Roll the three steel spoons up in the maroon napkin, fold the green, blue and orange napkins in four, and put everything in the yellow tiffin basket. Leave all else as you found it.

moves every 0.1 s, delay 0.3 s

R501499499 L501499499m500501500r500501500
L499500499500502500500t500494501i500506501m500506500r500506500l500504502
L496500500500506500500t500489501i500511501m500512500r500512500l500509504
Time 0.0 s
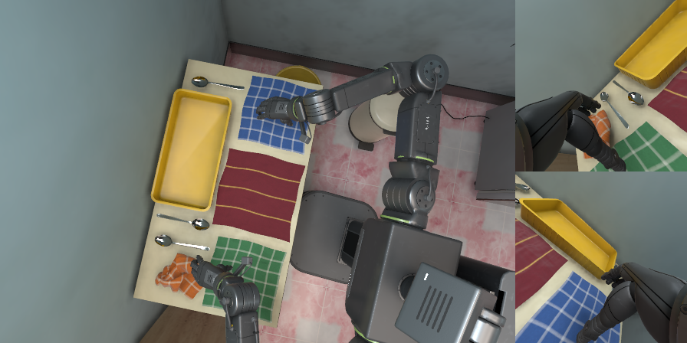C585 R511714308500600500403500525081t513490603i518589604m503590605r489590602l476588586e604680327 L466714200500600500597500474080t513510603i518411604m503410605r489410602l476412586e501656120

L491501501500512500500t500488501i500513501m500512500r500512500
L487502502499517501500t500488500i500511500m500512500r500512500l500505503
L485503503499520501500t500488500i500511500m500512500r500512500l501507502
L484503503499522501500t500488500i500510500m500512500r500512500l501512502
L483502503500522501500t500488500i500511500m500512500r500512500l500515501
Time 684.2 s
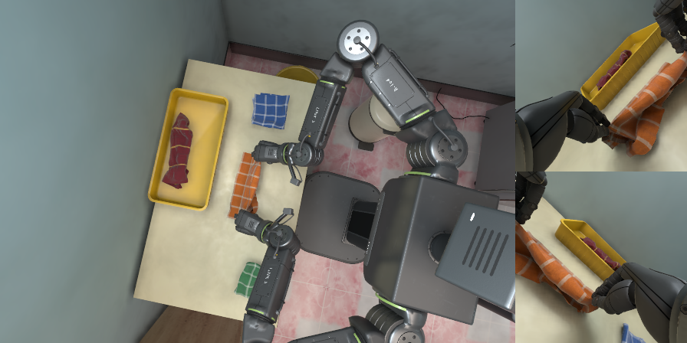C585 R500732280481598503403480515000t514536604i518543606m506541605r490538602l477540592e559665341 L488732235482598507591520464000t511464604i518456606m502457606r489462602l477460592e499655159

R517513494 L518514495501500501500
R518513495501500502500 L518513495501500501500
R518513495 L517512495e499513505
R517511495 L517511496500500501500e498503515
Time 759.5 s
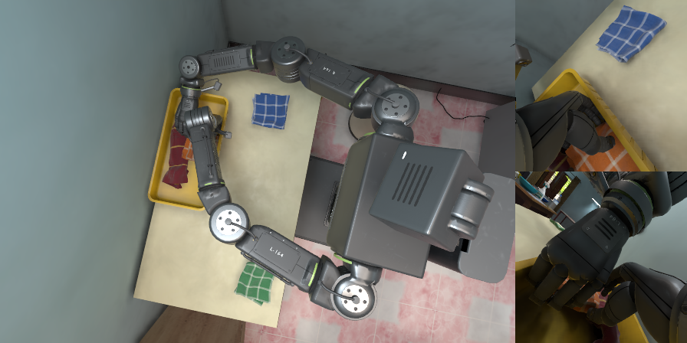C585 R444736304491588454482453414028t513519605i518560605m503560605r490560602l477562592e520689343 L462740301491588454483453414028t513481604i518440605m504440605r490440602l476438592e483674232

R502497501501500500500 L501497501501500500500
R502495504 L501494504
R502492507503500500500 L502490507503500499500
R502490509504500499500 L502488509504500499500
R502488509505500499500 L502486510506500499500
R502487509506500499500 L501484510507500499500
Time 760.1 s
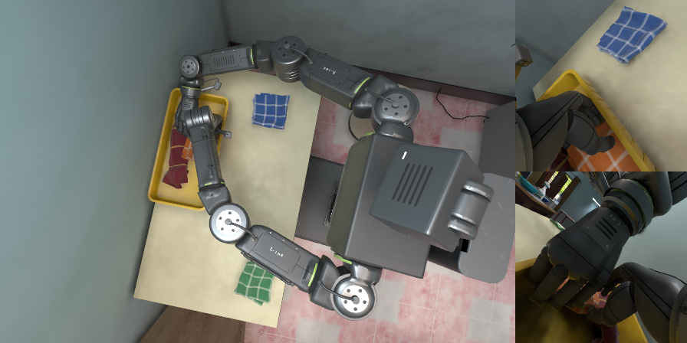C585 R444736305491588454482453413028t513519605i518560605m503560605r490560602l477562592e521689343 L462739301491588454483453413028t513481604i518440605m504440605r490440602l476438592e483674233

R503487508508500499500 L501483508508500498500
R502486507509500498500 L501483507509500498500
R502484505509500498500 L501482505509500498500
R501483504509500498500 L501481503509500498500
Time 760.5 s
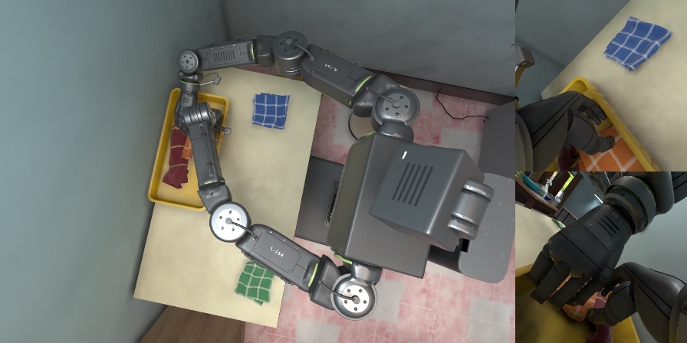C585 R444733308491591459482458411028t513519605i518560605m503560605r490560602l477562592e521686345 L462735305492591459482458411028t513481604i518440605m504440605r490440602l476438592e483673233

R501483503509500498500 L501480501509500498500
R501483501510500498500 L501480501509500498500
R501482500509500498500 L501480500509500498500
R501482500509500498500 L501481500509500498500
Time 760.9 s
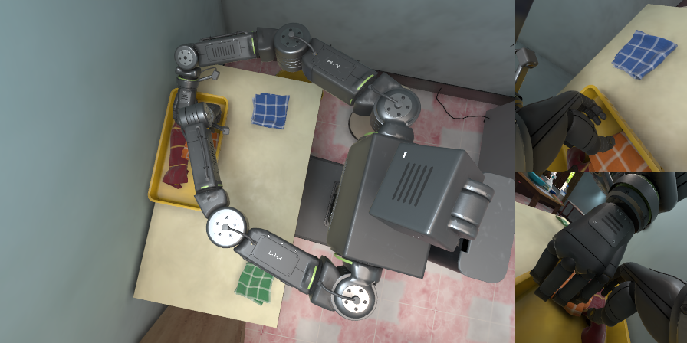C585 R444728311493594468481467407028t513519605i518559605m503560605r490560602l477562592e522681348 L462730308494595468481467407028t513481604i518440605m504440605r490440602l476438592e482671230

R501484500508500498500 L501482499509500499500
R501486500508500499500 L501484499508500499500
R501489499506500499500 L500487499506500499500
R501491499505500499500 L501490499504500499500
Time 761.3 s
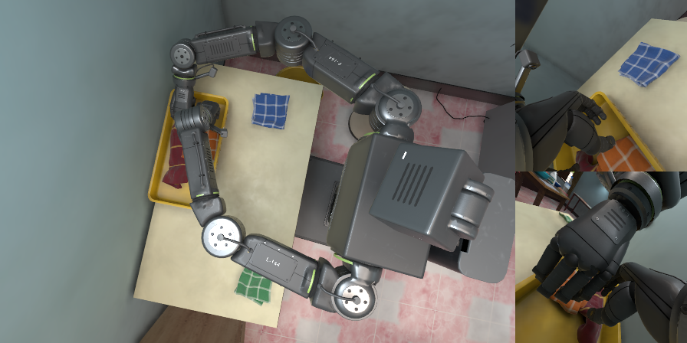C585 R444723312495597478481477405028t513519605i518559605m503560605r490560602l477562592e521676349 L463724309496597478481477405028t513481604i518440605m504440605r490440602l476438592e480670226

R501494499
hold
hold
hold
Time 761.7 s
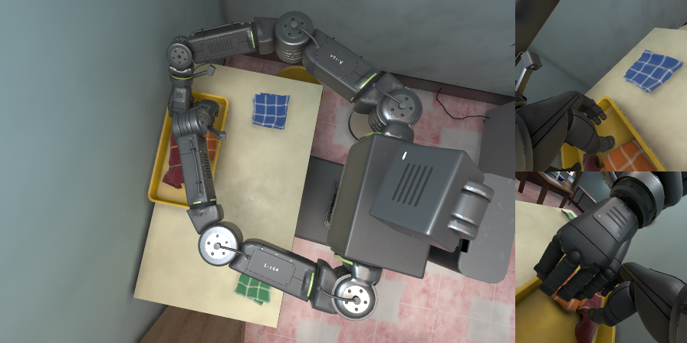C585 R444719313497599485480485403028t513519605i518559605m503560605r490560602l477562592e521672349 L463719309497599485480485403028t513481604i518440605m504440605r490440602l476438592e478670222

B500496500
B500484500
B500471500
L502500503500500500500 B500463500
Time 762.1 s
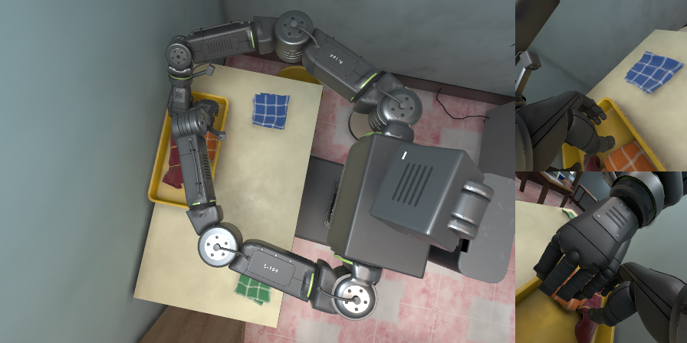C585 R444719313497599486480486403028t513519605i518559605m503560605r490560602l477562592e521672349 L463719309497599486480486403028t513481604i518440605m504440605r490440602l476438592e478669222

B500466500
B500479500
hold
hold
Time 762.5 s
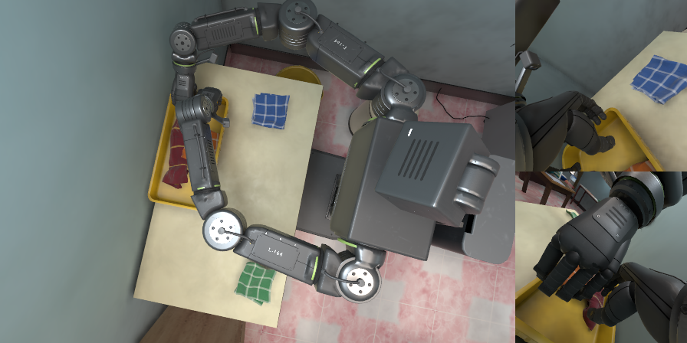C585 R447719324497599486480486403028t513519605i518559605m503560605r490560602l477562592e523672358 L466719320497599486480486403028t513481604i518440605m504440605r490440602l476438592e481670231

hold
hold
hold
hold
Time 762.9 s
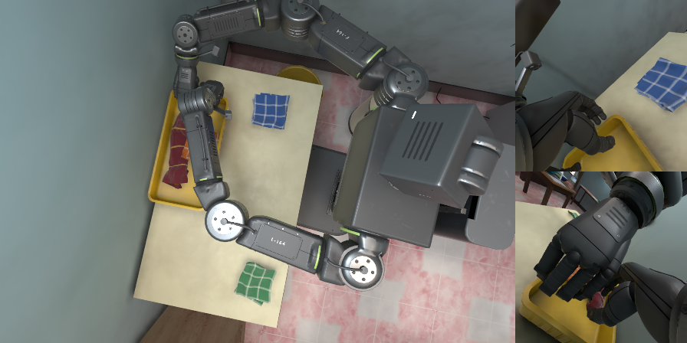C585 R448718326497599487480487403028t513519605i518559605m503560605r490560602l477562592e524672363 L466719322497599487480486403028t513481604i518440605m504440605r490440602l476438592e482670235

L501499499
hold
hold
hold
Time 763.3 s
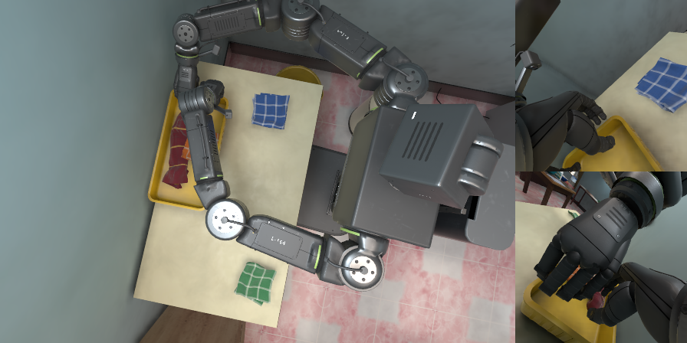C585 R448719328497599486480486403028t513519605i518559605m503560605r490560602l477562592e525672363 L467719324497599486480486403028t513481604i518440605m504440605r490440602l476438592e482670236

hold
hold
R502499500 L501499498t500501500l500499500
R506498506501500500500t500495500i500506500m500506500r500506500l500506500 L502498493501500500500t500506500i500494500m500494500r500494500l500494500
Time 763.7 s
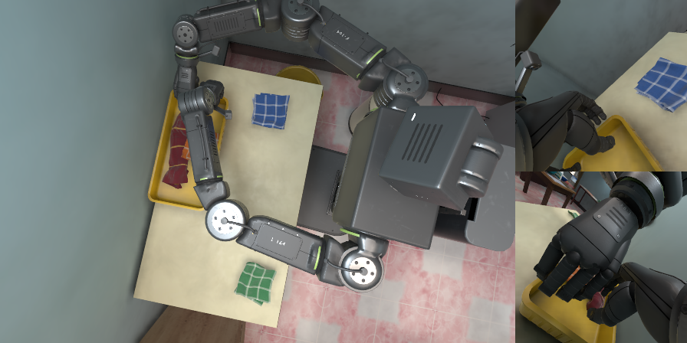C585 R448719327497599486480486403028t513519605i518559605m503560605r490560602l477562592e525672363 L466719323497599486480486403028t513481604i518440605m504440605r490440602l476438592e482670236

R511497514503500500500t500493500i500507500m500507500r500507500l500507500 L502497488503500500500t500507500i500493500m500493500r500493500
R518495525504500499500t500494500 L504496480505500499500l500495500
R525494532506500499500 L505495475506500499500
R533495533506500498500 L508495471506500498500
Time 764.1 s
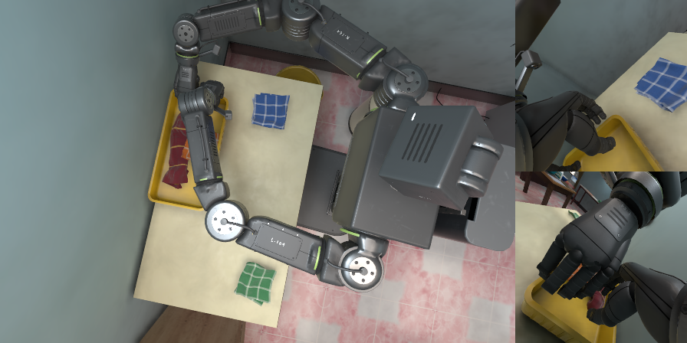C585 R449719328497599487480487403034t513516605i518563605m503563605r490563602l477565592e525672364 L467719323497599487480486403034t513484604i518437606m504437605r490437602l476435592e482670236

R539496530506500499500e532493528 L511497471506500498500
R545499521505500499500e538492529 L515500473505499498500
R549501513504500499500 L518502476504499499500
R551503504503500499500 L521504479503499499500
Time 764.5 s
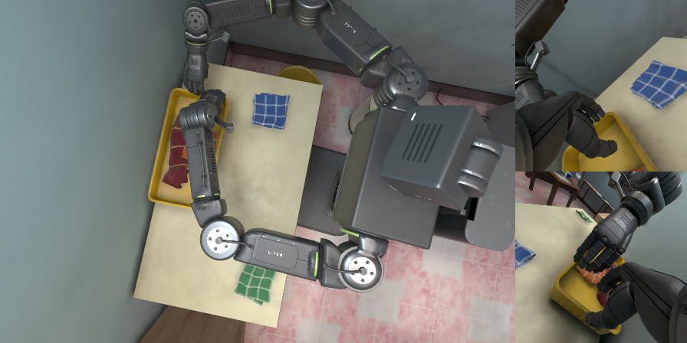C585 R457717339498600493480493402042t512512605i518566605m503567605r490567602l477569592e532670371 L468717315498600493480493402042t513488604i518433605m504433605r490433602l476432592e479671225

R552504499502500499500 L523506482502499499500
R552504494502500499500 L525508485502499499500e500502482
R552505492 L525510486502499499500
R552505489 L526511489
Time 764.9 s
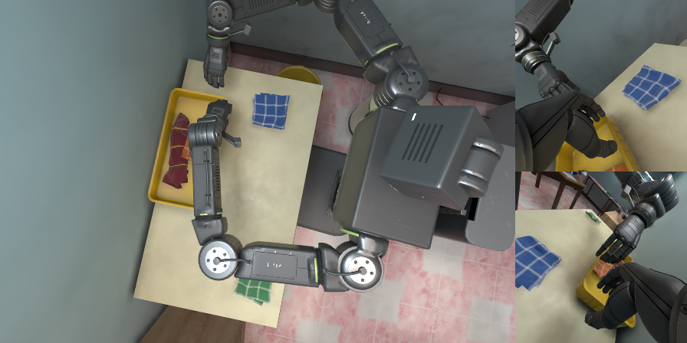C585 R472718343499600498480497402042t512512605i518566605m503567605r490567602l477569592e545668380 L474718308499600498481498402042t513488604i518433605m504433605r490433602l476432592e478672214

R552506487 L526511491
R551507485500499499500e537497509 L527512493501499500500
R550509484 L526513497
R548510481 L525514501
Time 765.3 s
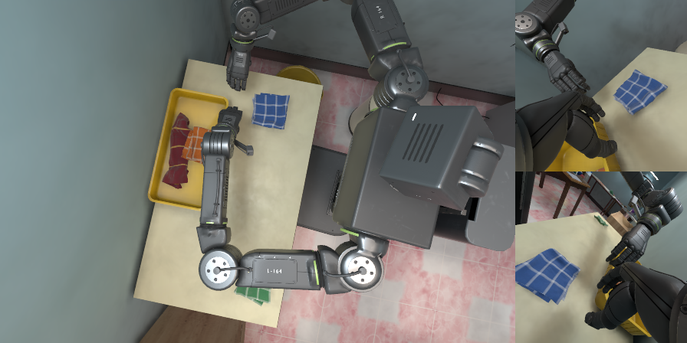C585 R489720341499600499480499402042t512512605i518566605m503567605r490567602l477569592e560668386 L482721304500600500483500402042t513488604i518433605m504433605r490433602l476432592e478673208

R547511477500499499500 L523515506
R544512473500498499500 L520515512
R539514469 L517515516
R530518464499498500500 L514515519
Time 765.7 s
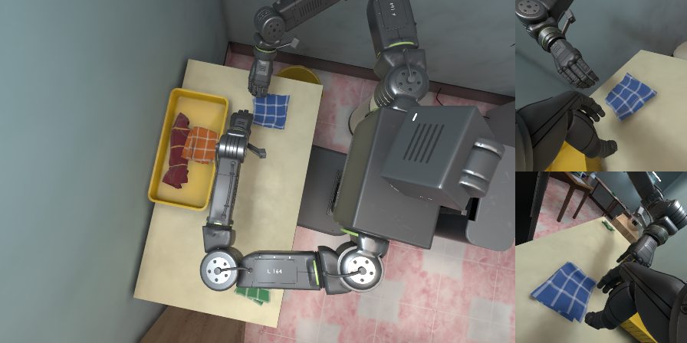C585 R505723336499600500480500402042t512512605i518566605m503567605r490567602l477569592e572667389 L490726304500600501483500401042t513488604i518433605m504433605r490433602l476432592e479675207

R521521460 L512514521
R510521461 L510513520
R502519464 L507511518
R497515471 L506508514
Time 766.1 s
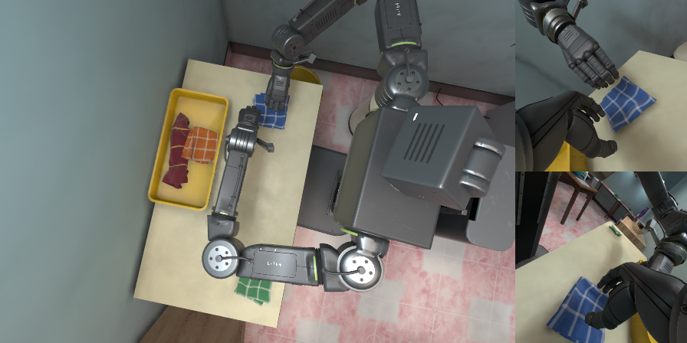C585 R517728327499600500482500402042t512512605i518566605m503567605r490567602l477569592e579668390 L495731309500600500483500401042t513488604i518433605m504433605r490433602l476432592e479679212

R496511478 L505506510
R498506486 L504503506
hold
hold
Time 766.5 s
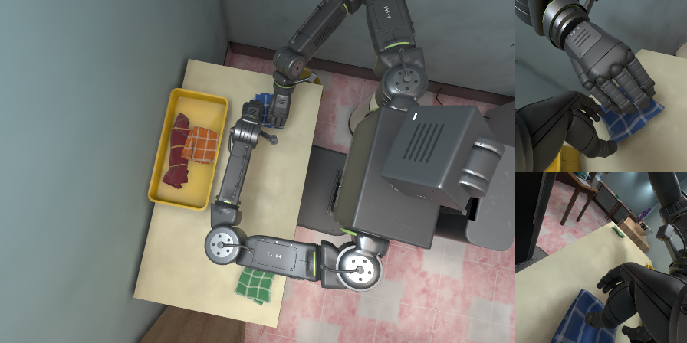C585 R517734316500600499483499402042t512512605i518566605m503567605r490567602l477569592e572672389 L498735315500600500483500401042t513488604i518433605m504433605r490433602l476432592e480682219

hold
hold
hold
hold
R500500499
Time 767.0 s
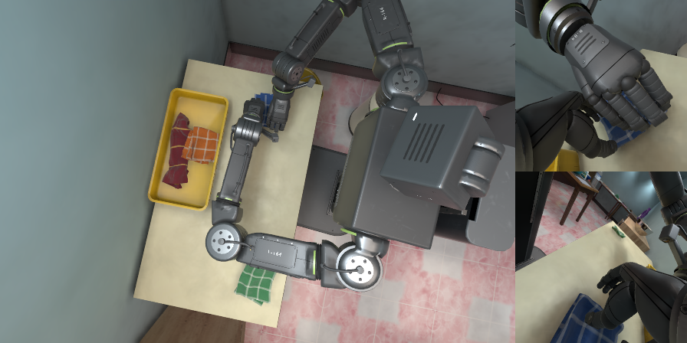C585 R517735314500600499483499402042t512512605i518566605m503567605r490567602l477569592e569673388 L498735317500600501483501401042t513488604i518433605m504433605r490433602l476432592e480682221

hold
R500500499
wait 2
R500505498e495499499 L501505498
R501510497 L501510497
R501515496 L501515496
R501516496 L501516496
R501517497 L501517497e502507500
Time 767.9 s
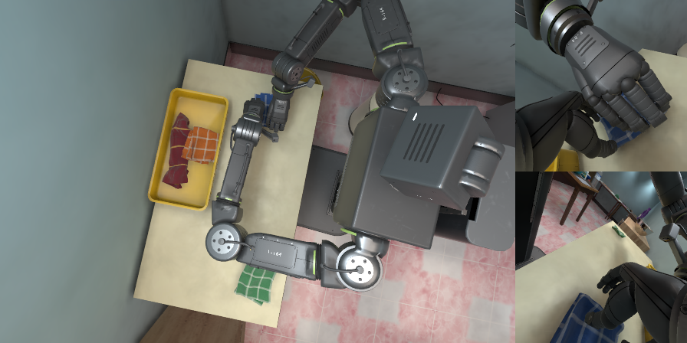C585 R517736313500600499483499402042t512512605i518566605m503567605r490567602l477569592e569673388 L498736317500600501483501401042t513488604i518433605m504433605r490433602l476432592e480682221

R501517498 L501516498e502506500
R501517499 L501517499
R501516499 L501516499
L501511499
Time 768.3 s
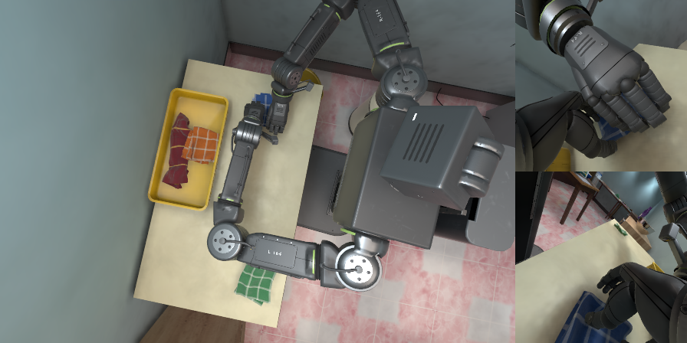C585 R517741313500600499483499402042t512512605i518566605m503567605r490567602l477569592e567675388 L498741316500600501483501401042t513488604i518433605m504433605r490433602l476432592e481685220

R501506499
hold
hold
Rt501504500i500497500m500497500r500497500l500498500 Lt500497500i500503500m500502500r500503500l501503500
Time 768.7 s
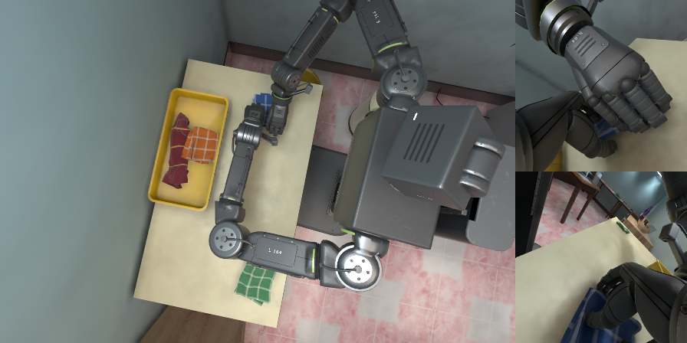C585 R517746313500600499483499402042t512512605i518566605m503567605r490567602l477569592e566676387 L498746316500600501483501401041t513488604i518433605m504434605r490433602l476432592e482687221

Rt500506500i500495500m500495500r500495500l500496500 Lt500494500i500505500m500504500r500505500l501505500
Ri500495500m500495500r500495500l500496500 Li500505500l500505500
Rt500505500i500495500m500495500r500495500l500495500 L500502498t500495500i500505500m500504501r500505500l500505500
Ri500495500m500495500r500495500l500496500 Lt500496500i500505500m500504501r500505500l500505500
Rt500505500i500495500m500495500r500495500l500495500 Lt500496500i500505500m500504500r500505500l500505500
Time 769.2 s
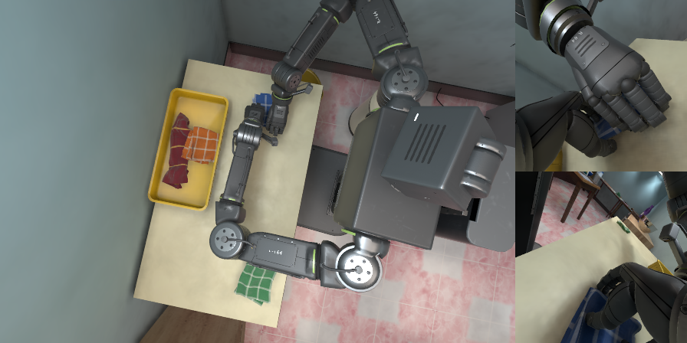C585 R517746313499600500483500402039t512512604i518564605m503564605r490564602l477567592e566676387 L498746316500600501483501401038t513485604i518434605m504435605r490436602l477434592e482688221

Ri500495500m500495500r500495500l500495500 Lt500496500i500505500m500505500r500505500l500505500
Rt500506500i500495500m500495500r500495500l500495500 Lt500496500i500506500m500505500r500505500l500505500
Ri500495500m500494500r500495500l500495500 Lt500496500m500504500r500505500l500505500
Rt500507500i500495500m500494500r500495500l500495500 Lt500496500i500506500m500504500r500505500l500505500
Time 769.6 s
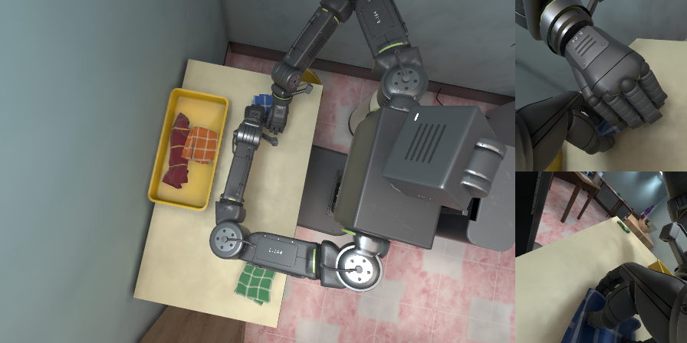C585 R517746313499600500483500402032t512513605i518558605m503558605r490558602l477561592e566676387 L499746316500600501483501401028t513480605i518439605m504440605r490442602l477441592e482688221

Rt501508500i500494500m500494500r500495500l500495500 Lt500496500i500506500m500504500r500505500l500505500
Rt501503500i500494500m500494500r500495500l500495500 Lt499495500i500507500m500504501r500505500l500505500
Ri500494500m500494500r500495500l500494500 Lt499495500i500508499m500504500r500505500l500505500
Ri500493499m500493499r500495500l500494500 Lt499495500i500503499m500505500r500505500l500505500
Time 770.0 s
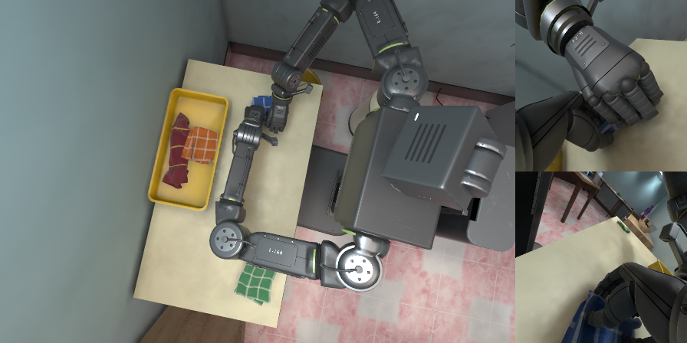C585 R517746313499600500483500402027t512513605i518553606m503553606r490553602l477556592e566676387 L499746316500600501483501401020t513476605i518442606m504444605r490447602l477446592e482688221

Ri500493499m500493499r500495500l500494500 Lt500494500m500505500r500505500l500505500
Ri500494499m500493499r500494500l501494500 Lt500493499m500505500r500505500l500506500
Ri500495498m500494499r500494500l501494500 Lt500493499m500505500r500505500l501505500
Rt501517497i499495498m500496498 Lt499492499m500505500r500505500
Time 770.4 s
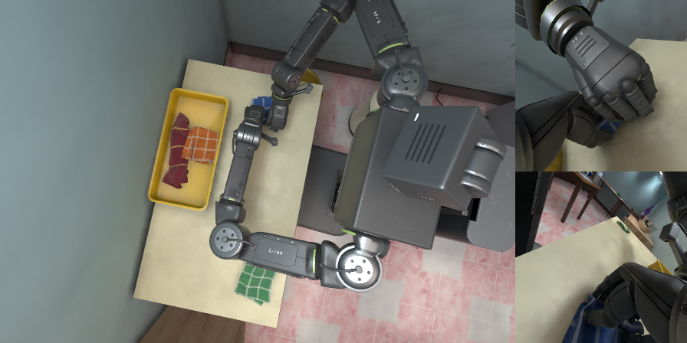C585 R517746313499600500483500402019t512514605i518545606m503546606r490546602l476548592e565676387 L498746316500600501483501401010t513471605i518447606m504450605r490454602l476453592e482688221

Rt502529493i499491496m501494496 Lm499500500
Rt504537487i498487493m501492495 Lm500501500r500498500l500499500
Lt501485494i500507498m500504498r500496500l500496500
R501502499t504528488i497487493m500490495 Lt502475488i499512496m501507497
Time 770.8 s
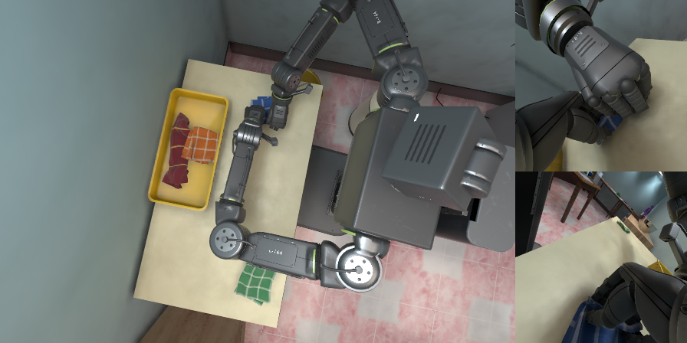C585 R517746313499600500483500402012t512515605i518539604m503540606r489540603l477541592e565676387 L498746316500600501483501401003t513467605i518448605m504454605r490460602l477459592e482688221

Lt503469483i499516494m501509496
Lt503471484
Ri498485492m500491495
Rt505528488
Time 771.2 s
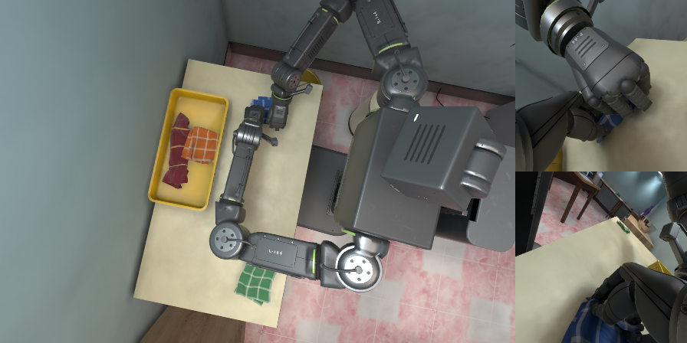C585 R517746313499600499483499402000t511526603i518538604m505539605r489539603l477540592e566677387 L498746316500600501483501401000t514463605i518449605m504454605r490458602l477457592e482687221

hold
Rt505529488
hold
hold
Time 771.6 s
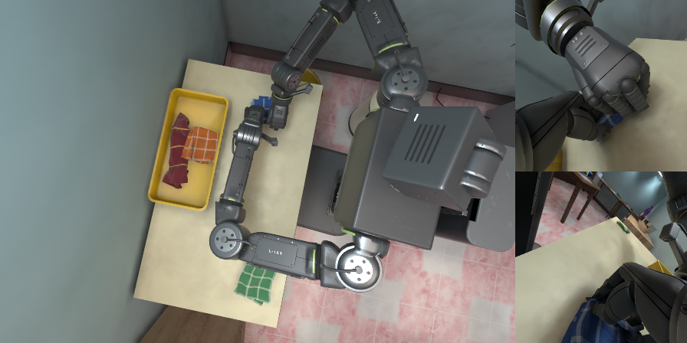C585 R517746312499600499483499402000t511526603i517538604m503539605r489539603l477540592e566677387 L498746316500600501483501401000t514463604i517449605m505454605r490457602l477456592e482687221

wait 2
R501500500 L501500500
R501497500 L501497500
R501493501 L501493501
R501489502 L501489502
R501486502 L501486502
R501485501 L501485501
R501485501 L501485501
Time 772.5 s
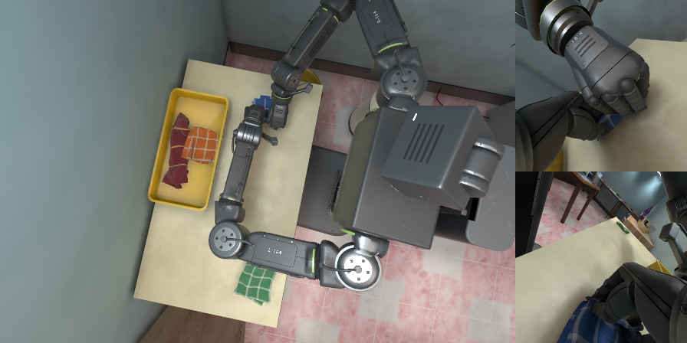C585 R517745313500600499483499402000t511527604i518538604m503539605r489539603l477540592e566676387 L498745316500600501483501401000t514462604i517449605m505454605r490457602l477456592e482687221

R501486501 L501486501
R501487501 L501487502
R501489501 L501488501
R501491501 L501491501
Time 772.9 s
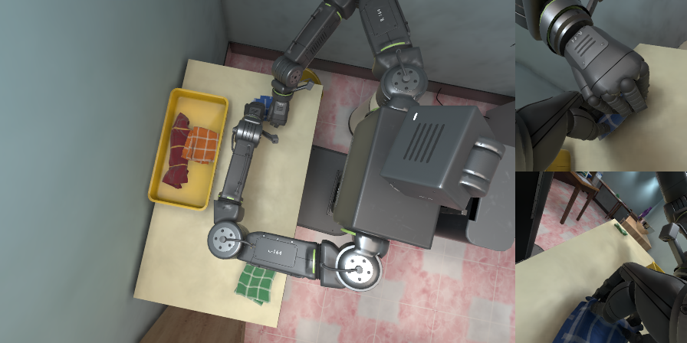C585 R517740314499600499483499402000t511527604i518538604m503539605r489539603l477540592e568674388 L499740317500600501483501401000t514462604i517449605m505454605r490457602l477456592e481685221

R501493500 L501493500
hold
hold
R501499499
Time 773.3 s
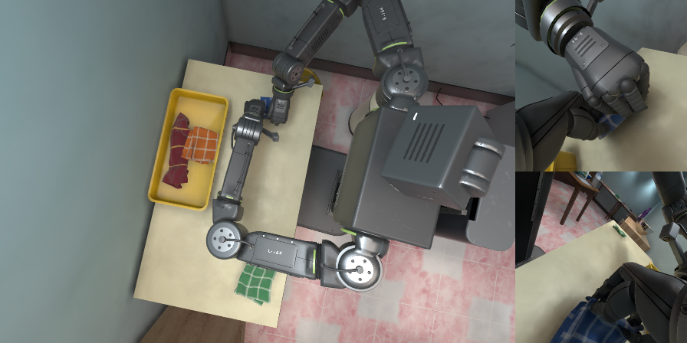C585 R517737314499600499483499402000t511527604i518539604m503539605r489539603l477540592e569673388 L499737318500600501483501401000t514462604i517449605m505454605r490457602l477456592e481683222

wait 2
R501496500 L501496500
R501492501 L501492500
R501489501 L501489501
R501488501 L501488501
R501488501 L501488501
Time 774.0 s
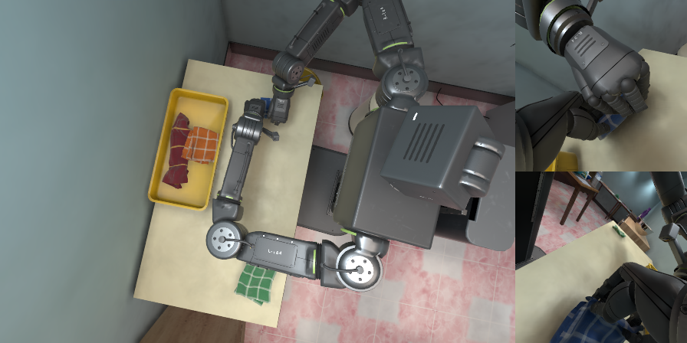C585 R517736315500600499483499402000t511527604i518539604m503539605r489539603l477540592e570673388 L499736318500600501483501401000t514462604i517449605m505454605r490457602l477456592e481683222

R501488501 L501488501
R501488501 L501488501
R501489501 L501488501e498490501
R501492500 Le499493502
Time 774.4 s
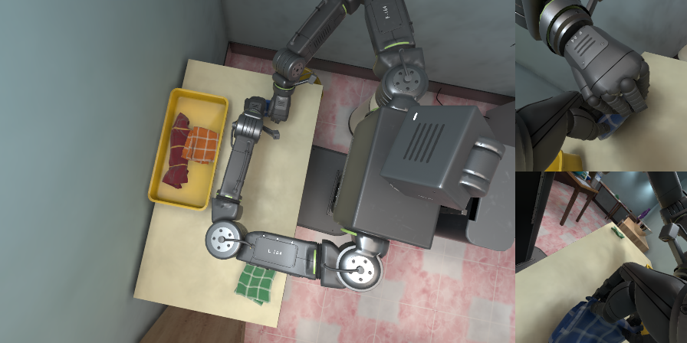C585 R517732315499600499483499402000t511527604i518539604m503539605r489539603l477540592e571671389 L499732318500600501483501401000t514462604i517449605m505454605r490457602l477456592e480681223

hold
L501498499
hold
hold
